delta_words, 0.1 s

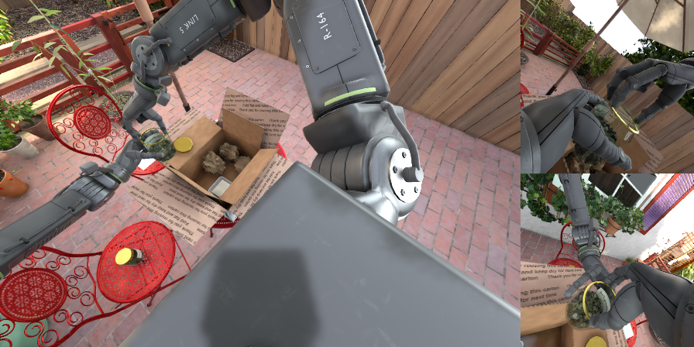R -302 365 336, -1 100 -7, -96 -3 -28, 55, tips 13 6 105, 20 74 105, 4 74 105, -8 36 47, -18 35 43. L -304 406 334, 90 6 43, 43 -4 -90, 81, tips 13 10 103, 18 -89 104, 3 -89 105, -11 -90 102, -23 -88 86. Camera 1431, 0 87 49, 100 0 0

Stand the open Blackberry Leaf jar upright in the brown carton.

R up 1 close 15t501528495i499485499m501486498r500499500l501499501 L left 3 near 2t500500500i500500500m500500500r500500500l500500500
